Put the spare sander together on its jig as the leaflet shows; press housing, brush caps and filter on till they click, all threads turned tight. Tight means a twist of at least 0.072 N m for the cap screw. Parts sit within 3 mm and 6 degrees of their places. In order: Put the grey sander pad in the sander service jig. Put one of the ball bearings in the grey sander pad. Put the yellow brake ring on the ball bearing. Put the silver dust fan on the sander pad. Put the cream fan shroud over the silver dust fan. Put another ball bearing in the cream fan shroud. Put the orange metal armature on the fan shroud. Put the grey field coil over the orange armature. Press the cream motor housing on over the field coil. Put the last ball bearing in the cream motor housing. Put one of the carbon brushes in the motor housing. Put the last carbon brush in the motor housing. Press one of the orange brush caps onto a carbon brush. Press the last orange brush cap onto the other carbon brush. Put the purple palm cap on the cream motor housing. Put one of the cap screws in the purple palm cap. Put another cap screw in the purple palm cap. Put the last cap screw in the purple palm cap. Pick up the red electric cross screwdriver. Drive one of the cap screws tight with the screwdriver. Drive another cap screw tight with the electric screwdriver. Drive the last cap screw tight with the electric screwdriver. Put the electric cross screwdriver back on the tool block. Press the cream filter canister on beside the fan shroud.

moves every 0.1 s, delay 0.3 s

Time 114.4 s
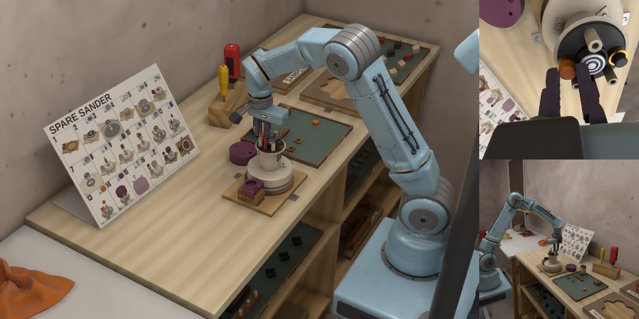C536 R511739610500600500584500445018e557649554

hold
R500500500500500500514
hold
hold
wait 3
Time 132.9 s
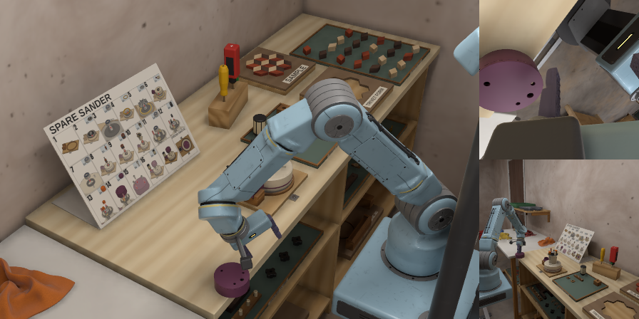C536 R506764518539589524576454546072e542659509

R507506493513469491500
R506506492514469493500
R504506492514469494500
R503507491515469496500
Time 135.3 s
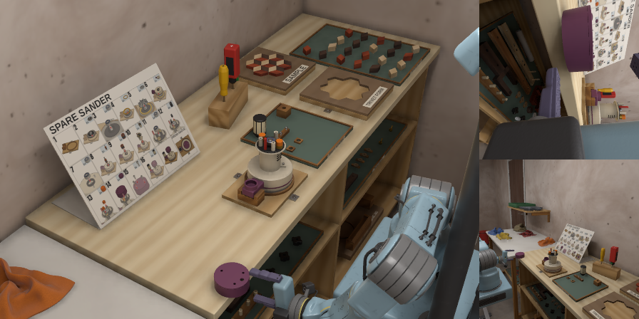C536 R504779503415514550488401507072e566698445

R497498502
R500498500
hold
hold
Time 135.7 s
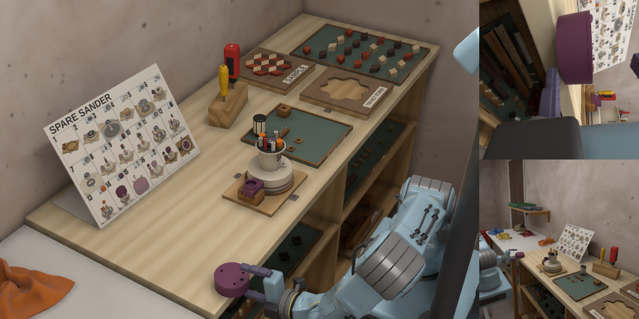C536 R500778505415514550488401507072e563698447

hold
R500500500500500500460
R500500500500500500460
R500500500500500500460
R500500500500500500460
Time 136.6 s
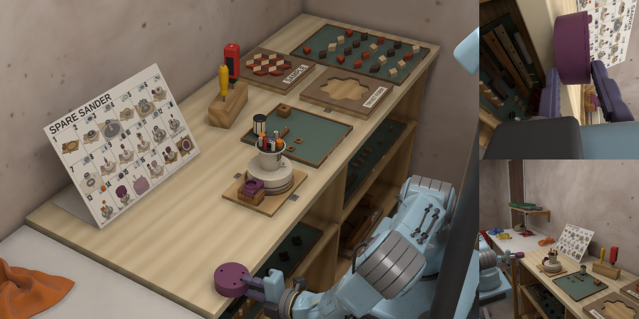C536 R500778505415514550488401507032e563698447

R498496501500502500500
R496488503500505500500
R488480509500509500500e498480511
R476477515500514500500
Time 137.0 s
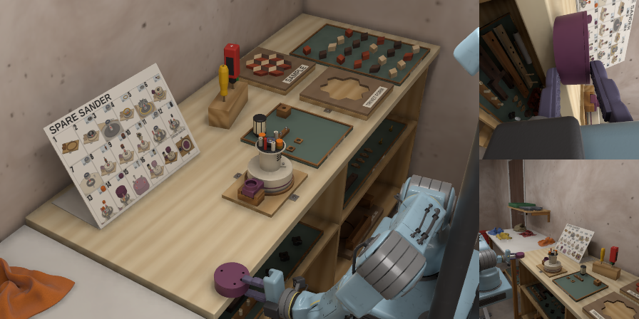C536 R500777505415514551488401507032e563697447

R467478522500517500500
R464479528500519500500
R472479534500520500500
R484477541500520500500
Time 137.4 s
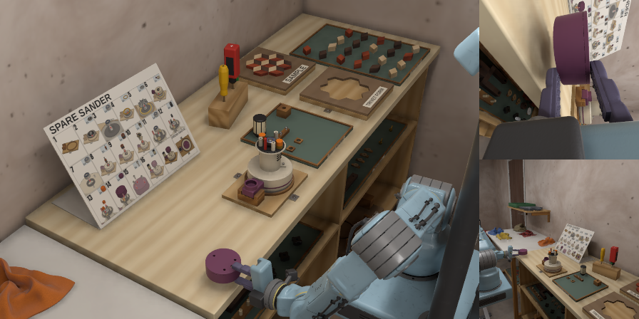C536 R490768511426514566489401509032e559688455

R496475546500520501500
R507476547500520501500
R515477546501520500500
R519477546501520500500
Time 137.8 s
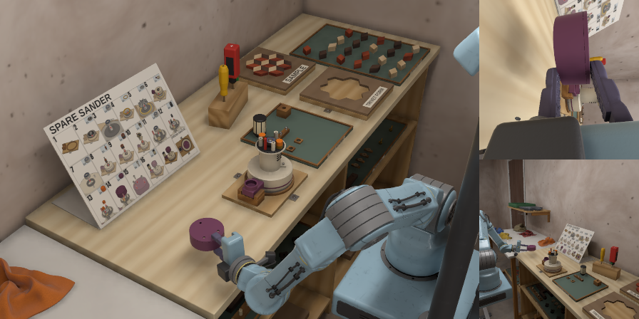C536 R483758529450514585493401512032e549683465

R520477546500520500500
R521477545500520500500
R521477545500521500500
R521477544500521500500
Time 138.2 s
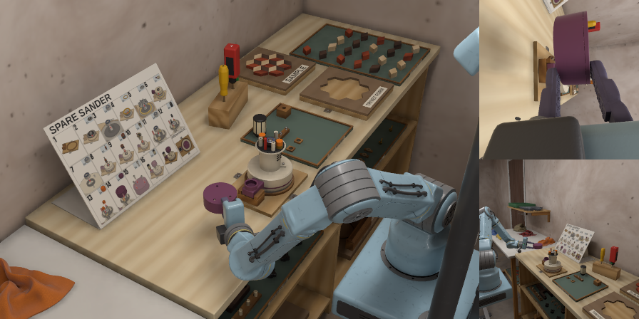C536 R490748549477514596497401514032e545676476

R521478544500520500500
R522477544500520500500
R521478544500520500500
R521479544501520500500
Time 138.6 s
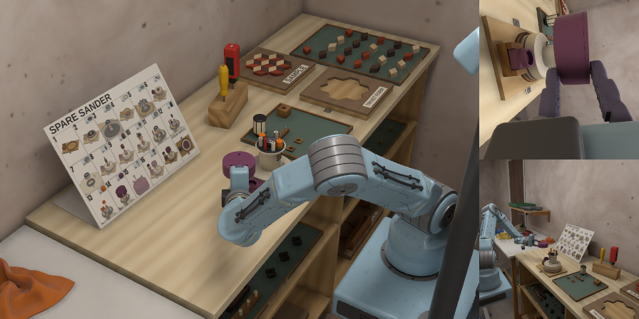C536 R500738568507514599501401514032e541670487

R521483543501519500500
R520491541500518500500
R516501532500516500500
R510511519500512499500
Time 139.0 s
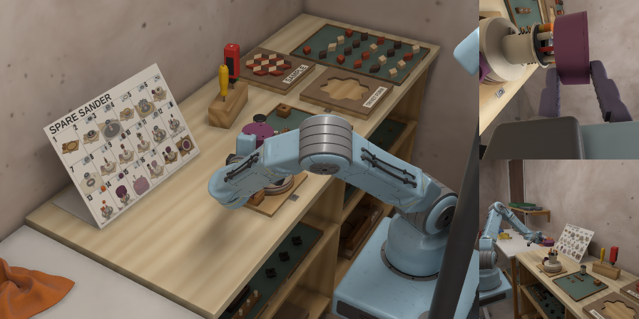C536 R509730587536514592506401513032e536668499

R504513508500507499500
R501508503
hold
hold
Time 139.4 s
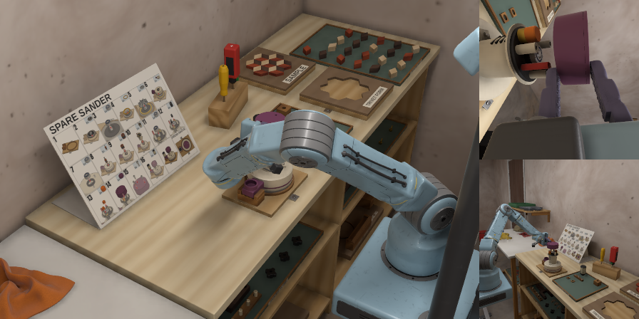C536 R514732597553514584507401512032e529673507

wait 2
R499500499
R499502499500500501500
R499504499499500501500
R500505499
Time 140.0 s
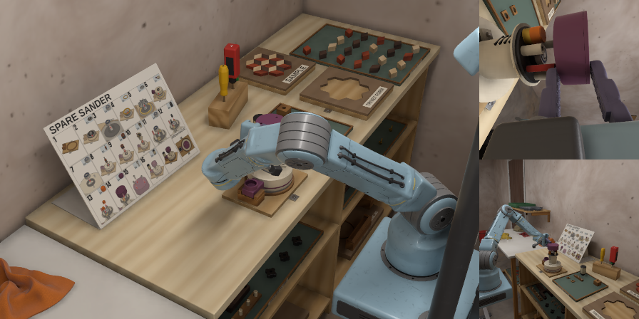C536 R514733597553514584507401512032e529673507

R500505499499500501500
R500506500498500501500
R500506500498500501500
R499505500498500501500
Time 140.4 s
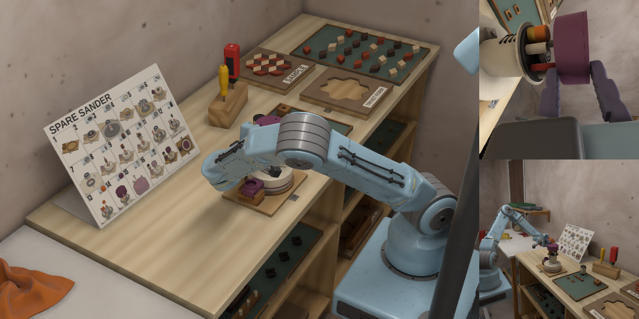C536 R514735596553516583508401513032e528673508

R500505500
R500506500499500501500
R500506499499500501500
R500505500499500501500
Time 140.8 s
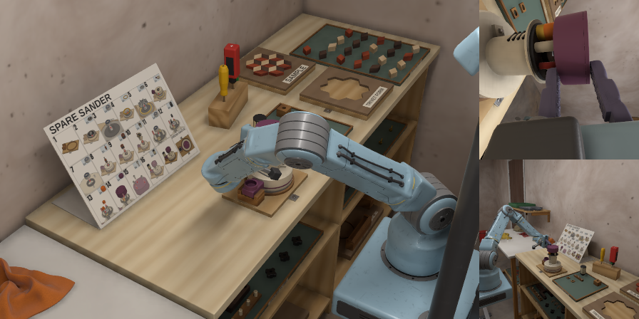C536 R514737596553519583510402516032e528673509

R500504500
R500504500
R500504500
R500504500
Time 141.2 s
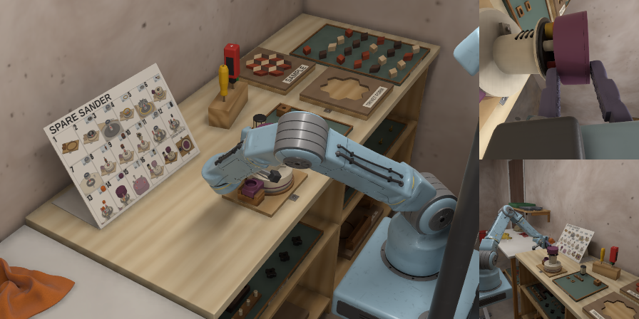C536 R514740596552521583511402517032e528674509

R500503500
R500502500
hold
hold
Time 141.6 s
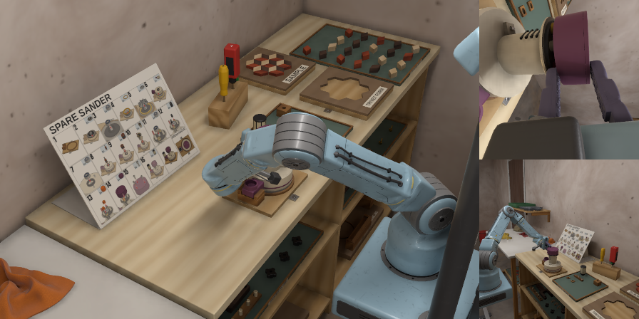C536 R514741596552521583511402517032e527675509

R500500500
hold
hold
hold
R500500500500500500514
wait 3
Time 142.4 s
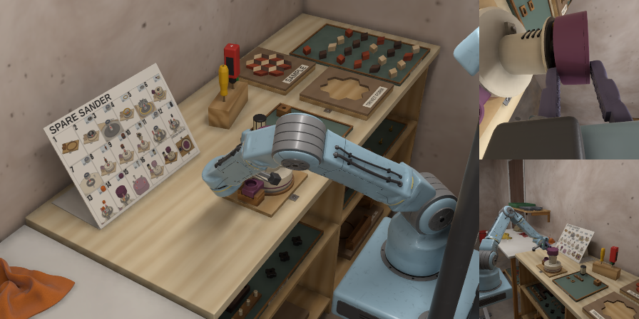C536 R514741596552521583511402517035e527675509

hold
R499501498
R498502498
R498504498
R498505498499500500500
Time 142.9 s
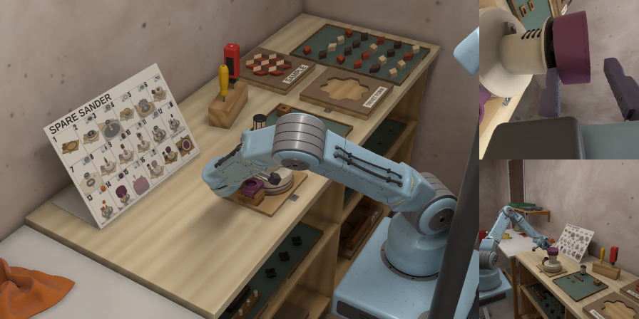C536 R514741596552521583511402517046e527675509

R498508498
R498509497
R497511496
R495511493
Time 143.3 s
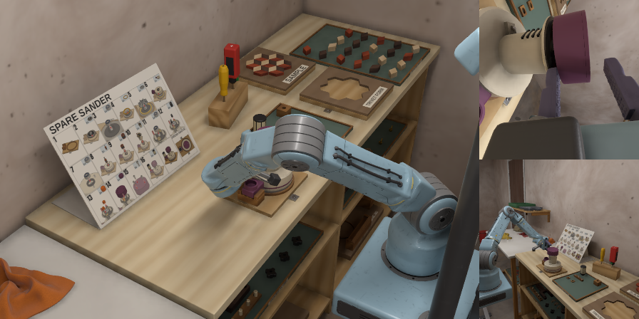C536 R514741596553520583511402516046e526676509

R491511487
R487509481
R485504479
R489489492
